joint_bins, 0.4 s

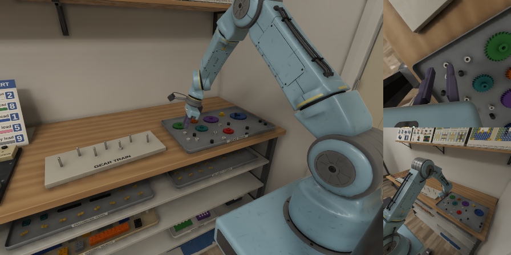R joints 0 44 2 98 21 41 73, 619 75 89, 11 33 -94, 95 -31 0, 24. Torso joints 523. Camera -67 413 455, 79 -42 -45, -47 -88 1

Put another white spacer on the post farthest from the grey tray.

185 121 146 155 184 90 121 85 128
